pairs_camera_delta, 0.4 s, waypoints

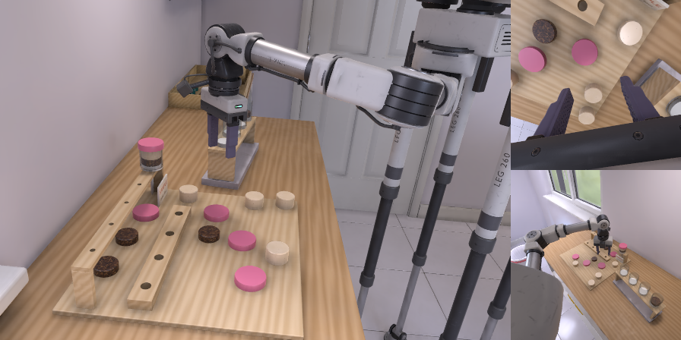R -74 -52 928, -7 90 42, -59 -38 71, 61. Base. Camera 515, 7 -91 -42

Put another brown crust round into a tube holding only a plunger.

position x=-18 y=+124 z=-69 rotation rx=-1.2 ry=+9.2 rz=+4.3 | base forward=+0 left=+0 turn_left=+0.0
